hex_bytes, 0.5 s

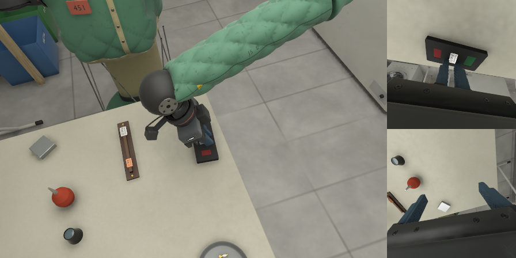R -505 428 159, 0 100 0, -99 0 -17, 110. L -10 583 330, 39 92 2, -16 4 99, 13. Camera 609, -6 85 52, 100 8 0

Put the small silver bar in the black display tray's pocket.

800800800800800800000800800800800800800BF3
